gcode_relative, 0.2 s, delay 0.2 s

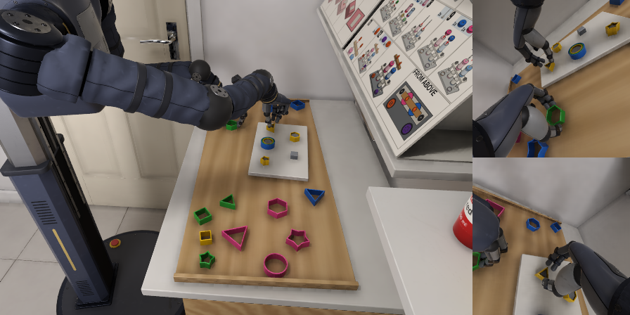R 584 187 65, 4 2 -100, 68 73 4, 23, tips 15 27 125, 24 66 125, 5 63 125, -10 43 56, -22 42 51. L 449 250 29, 0 0 -100, -100 9 0, 36, tips 15 -20 125, 24 -71 126, 6 -71 125, -10 -40 66, -22 -39 60. Base. Camera 336 -756 660, 10 78 -62, 99 -13 0

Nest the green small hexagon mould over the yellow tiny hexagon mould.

T1 G91 G1 X-19.7 Y-38.6 Z1.4 A-0.2 B0.0 C-3.0 S28.1
T1 M100 (index) 0.0 -1.5 0.5
T1 M100 (little) 0.6 -0.8 1.4
T2 G91 G1 X0.0 Y-0.5 Z5.6 A0.0 B0.0 C0.0 S20.1
T2 M100 (thumb) 0.5 -4.5 -1.0
T2 M100 (index) 0.0 1.5 -0.1
T2 M100 (middle) -0.2 1.8 -0.1
T2 M100 (ring) 0.0 0.0 -1.4
T2 M100 (little) 0.5 0.0 -1.0
